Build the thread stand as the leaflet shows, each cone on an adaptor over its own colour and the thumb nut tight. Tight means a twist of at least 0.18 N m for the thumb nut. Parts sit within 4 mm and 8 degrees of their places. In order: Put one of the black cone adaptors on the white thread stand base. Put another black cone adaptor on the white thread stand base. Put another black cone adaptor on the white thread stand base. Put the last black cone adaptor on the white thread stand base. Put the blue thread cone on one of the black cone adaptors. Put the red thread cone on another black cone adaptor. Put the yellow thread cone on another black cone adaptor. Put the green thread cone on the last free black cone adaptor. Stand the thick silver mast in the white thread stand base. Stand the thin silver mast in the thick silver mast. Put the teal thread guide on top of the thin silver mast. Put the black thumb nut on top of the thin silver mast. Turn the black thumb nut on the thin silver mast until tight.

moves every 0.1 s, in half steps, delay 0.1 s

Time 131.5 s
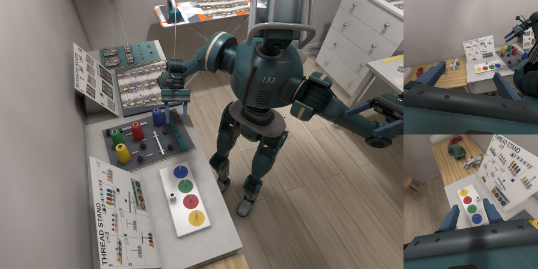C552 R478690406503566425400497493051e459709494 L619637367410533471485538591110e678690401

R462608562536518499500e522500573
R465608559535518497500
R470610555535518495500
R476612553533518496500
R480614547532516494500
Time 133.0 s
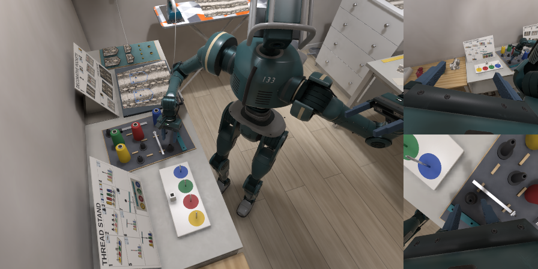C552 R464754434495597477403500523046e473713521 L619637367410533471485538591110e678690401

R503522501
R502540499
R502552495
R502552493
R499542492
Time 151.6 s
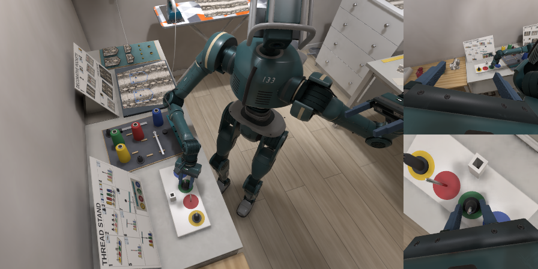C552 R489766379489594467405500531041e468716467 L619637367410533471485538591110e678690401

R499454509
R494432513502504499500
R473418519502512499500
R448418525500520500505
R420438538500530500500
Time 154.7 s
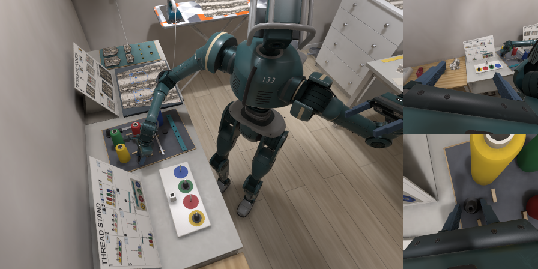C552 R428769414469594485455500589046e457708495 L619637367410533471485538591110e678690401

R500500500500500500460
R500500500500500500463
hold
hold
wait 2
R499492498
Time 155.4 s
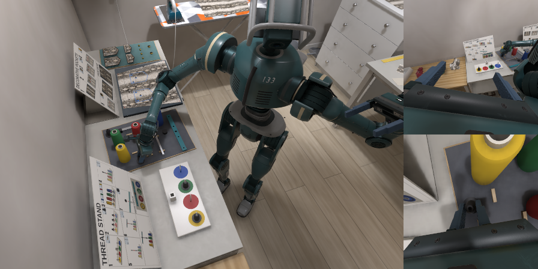C552 R428769414469594485455500589024e457708495 L619637367410533471485538591110e678691401

R502480495500498500500
R513458484500492500500
R527442470500486500500
R545438450500478500500
R564442434501470497500
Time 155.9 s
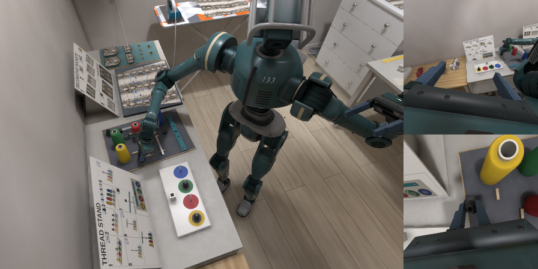C552 R432758408470594482448500586024e456706494 L619637367410533471485538591110e678690401

R576450425502466499500
R582460424500464500500
R589466426500464500500
R594472428499462498500
R598476433499462498500
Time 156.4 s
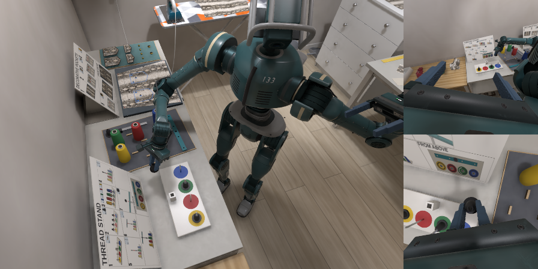C552 R455746388478594474423500563024e456706477 L619637367410533471485538591110e678690401

R600478439500464500500
R605482443500464500500
R607486449500462500500
R601492458497462499500
R592496466499464498500
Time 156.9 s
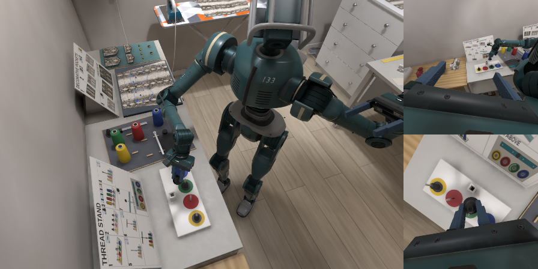C552 R484741372489594468405500532024e463707459 L619637367410533471485538591110e678690401

R567500478500474500500e524506469
R540502486500484500500
R517502495499492498500
R504500499
hold
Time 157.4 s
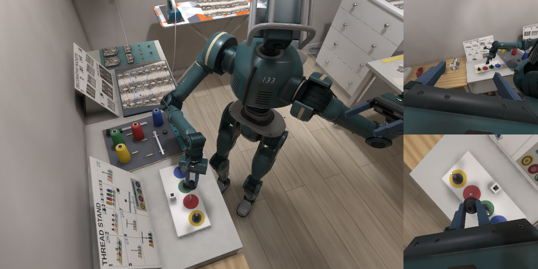C552 R497741367496594466401501514024e468708452 L619637367410533471485538591110e678690401

hold
R500506494
R498512484
R496518474501500502500
R495522470
R497524475
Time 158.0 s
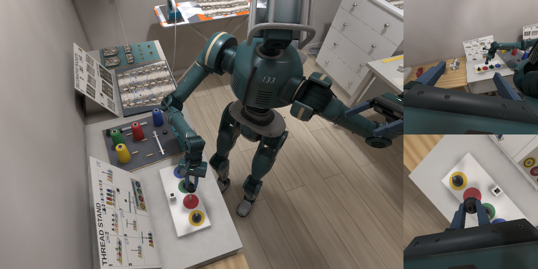C552 R496744364496594466401501514024e469707450 L619637367410533471485538591110e678690401

R499524486498500501500
R498522494
R499518498
R500514500
R500508500
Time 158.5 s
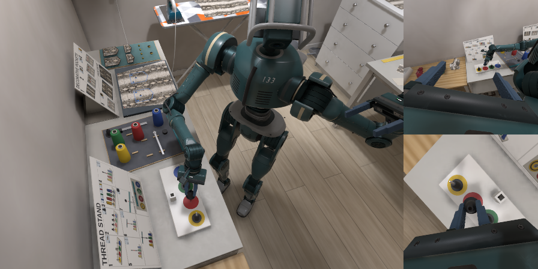C552 R496750360495594465401500514024e471708448 L619637367410533471485538591110e678690401

R500504500
hold
hold
hold
R500508500
R500518500
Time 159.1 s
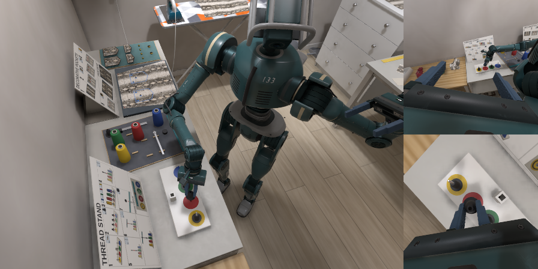C552 R496751360495594465401500514024e471709448 L619637367410533471485538591110e678691401

R500534500
R500544500
R500546500
R500542500
R500532500
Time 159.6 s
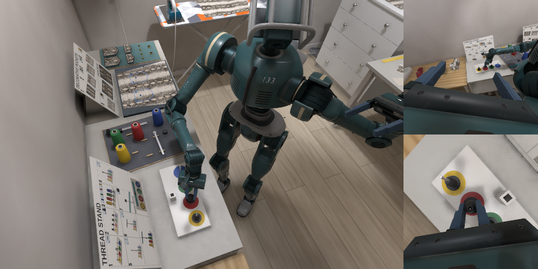C552 R496760360495594466401500514024e473711450 L619637367410533471485538591110e678691401

R500522500
R502514499
R500510500
R500504500
hold
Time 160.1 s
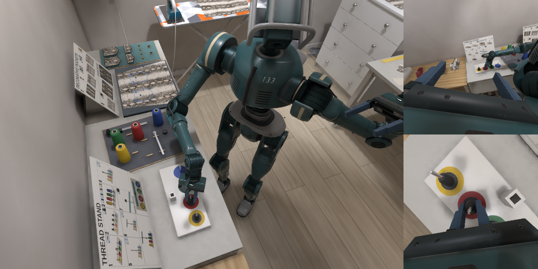C552 R496766360495594465401500514024e475713450 L619637367410533471485538591110e678690401

hold
R500502500500500500516
hold
hold
hold
hold
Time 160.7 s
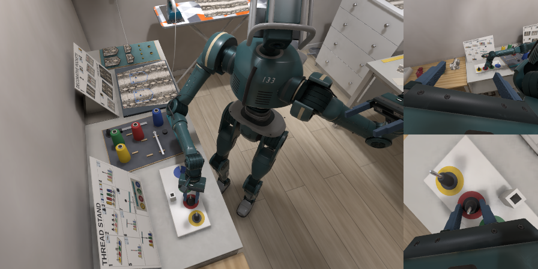C552 R496767360495594465401500514040e475713450 L619637367410533471485538591110e678691401

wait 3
R501488502
R500476504
R499454509
R496434512
R480416519500502500500
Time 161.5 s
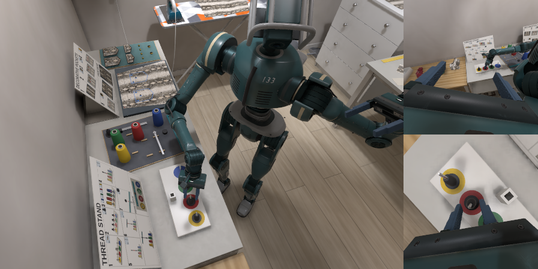C552 R496759362495594465401500514040e473712451 L619637367410533471485538591110e678691401

R463406526502506499506
R442412538502510499500e460474524
R424422547502512499500e457476539
R408438556502512499500
R400452561502514499500
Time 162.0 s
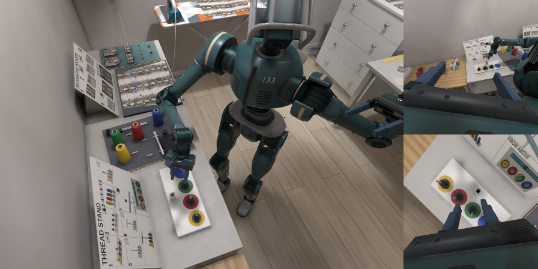C552 R478734373492594466403500523046e460703460 L619637367410532471485538591110e678690401

R397466567502514499500
R398474568502514499500
R397482571502514499500
R396488574500514500500
R397494577500514500500
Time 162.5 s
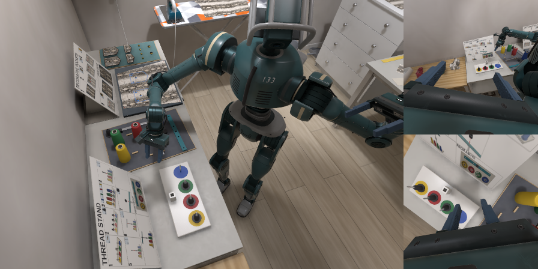C552 R449727393488594468407501536046e450696482 L619637367410532471485538591110e678691401

R400500578503514501500
R402504580502514499500
R403506581500514500500
R404512583500514500500
R408516584500514500500
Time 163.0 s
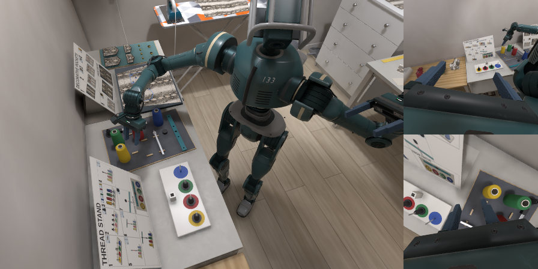C552 R424728413485594470412500547046e448690499 L619637367410533471485538591110e678691401

R409520586500514500500
R412524587500514500500
R414530588500514500500
R416536587500514500500
R419546584500516500500
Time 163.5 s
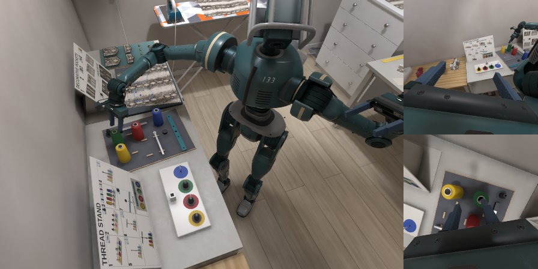C552 R399735437481594473419501559046e449682515 L619637367410533471485538591110e678690401

R426556579499516503500
R439564567499514503500
R454564553500510500500
R473552530500506500500
R487534511
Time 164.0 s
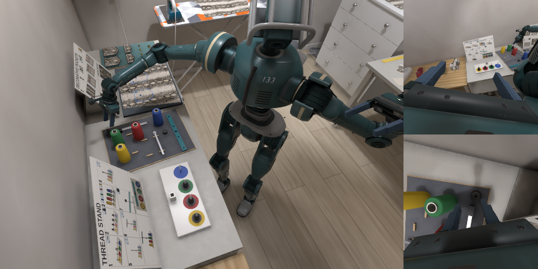C552 R382752457478594475427501568046e451684517 L619637367410533471485538591110e678690401

R497516503
hold
R500500500
hold
R499502498
R497510497
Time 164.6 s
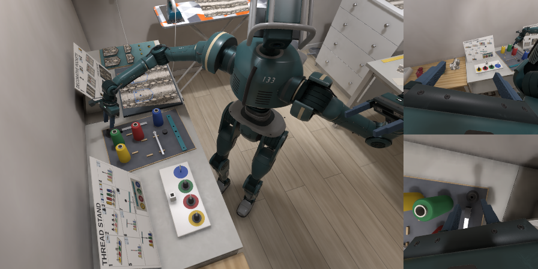C552 R382754457477594475427500568046e451685517 L619637367410533471485538591110e678690401

R494520496
R489536494501502502500
R486548493
R487548490
R487540490500500500500
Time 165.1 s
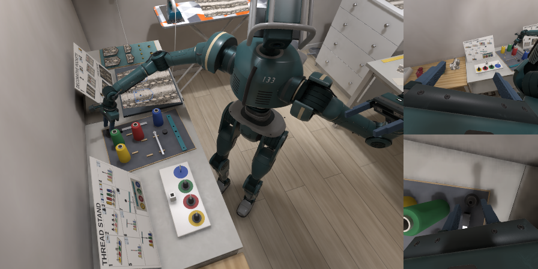C552 R379763456476594475428500569046e451690512 L619637367410533471485538591110e678690401

R493528492
R496514495
hold
R500502500
R500500500500500500460
R500500500500500500460
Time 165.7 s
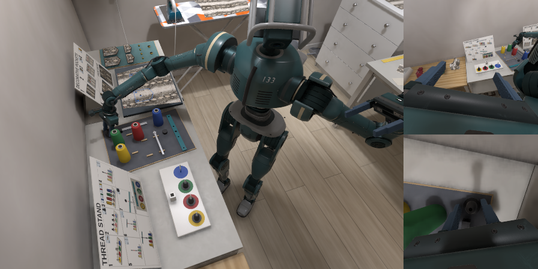C552 R378768454476594476428500569046e451694506 L619637367410533471485538591110e678690401

R500500500500500500460
R500500500500500500464
hold
hold
hold
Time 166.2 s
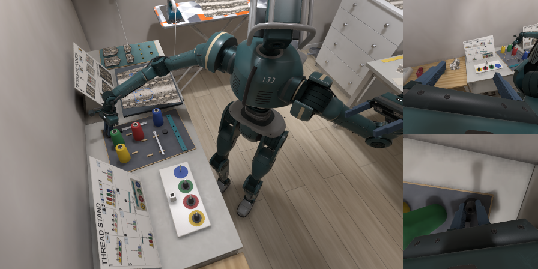C552 R378768454476594476428500569023e451694506 L619637367410533471485538591110e678690401

hold
R500488500
R502472499
R506442498
R512414493e496468534
R525396486500496500500
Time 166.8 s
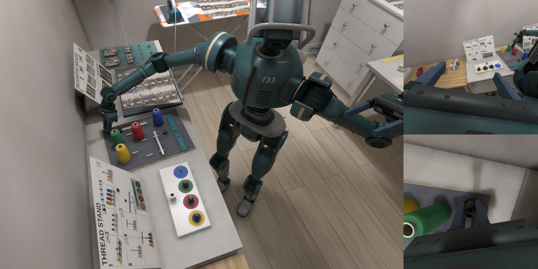C552 R378759453476594476428499569023e450691509 L619637367410533471485538591110e678690401

R538390476500494500500
R556396463501492497500
R573412450501490497500
R587430442501488497500
R597446440499488498500
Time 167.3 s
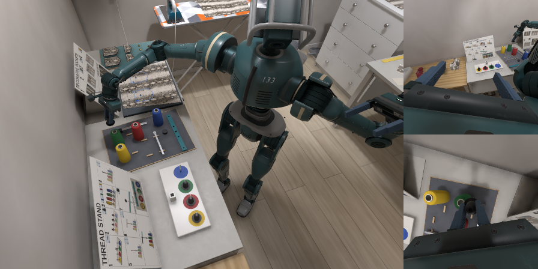C552 R393732443478594475423499564023e450680517 L619637367410533471485538591110e678690401

R604464437499488498500
R610480437501488497500
R615492437502488499500
R616502439500486500500
R615510443499486498500
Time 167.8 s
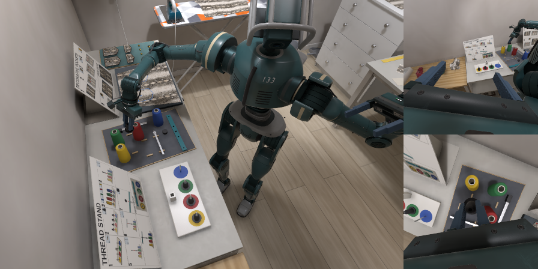C552 R423725426482594473416499554023e449681515 L619637367410533471485538591110e678690401

R617516447499488498500
R618522451500488500500
R617528454500486500500
R616532456500486500500
R616538461500486500500
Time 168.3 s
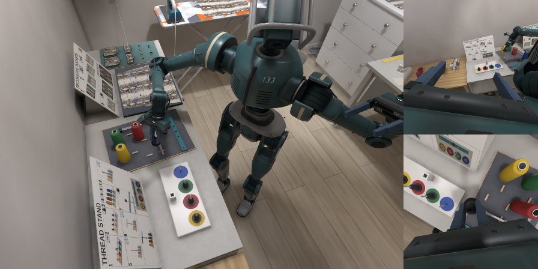C552 R459731411486594470409500542023e450696498 L619637367410533471485538591110e678690401

R609542465497486499500
R598544470497486499500
R571536478499488498500
R542524487
R519512494500498500500
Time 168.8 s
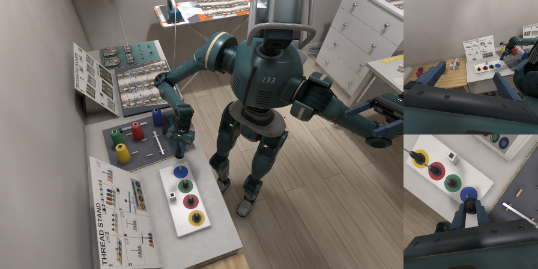C552 R481741404490594468405501532023e456706488 L619637367410533471485538591110e678690401

R506504500
hold
hold
R497504493
R496508484
R494514474
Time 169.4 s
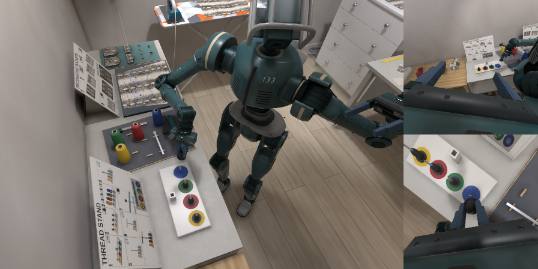C552 R483742403490594468405501532023e457707487 L619637367410533471485538591110e678690401

R492522469498500501500
R493524477
R497524488
R499522496
R499518498
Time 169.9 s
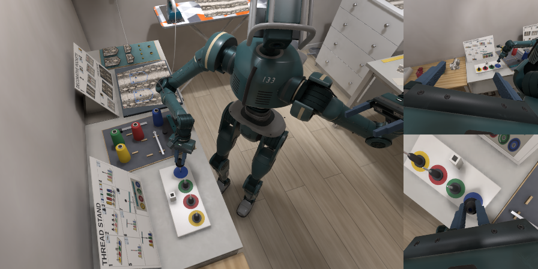C552 R481748397489594468405500532023e458709483 L619637367410533471485538591110e678690401

R500512500
R500506500
hold
R500502500
hold
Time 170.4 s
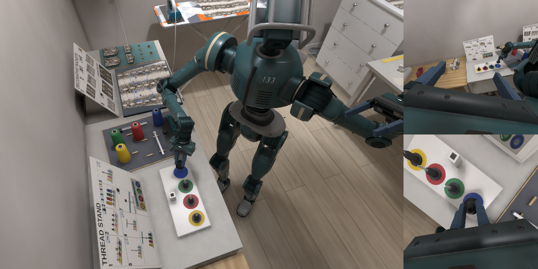C552 R481751397489594467405500532023e459710484 L619637367410533471485538591110e678690401

R500500500
R500500500
R500508500
R500520500
R500534500
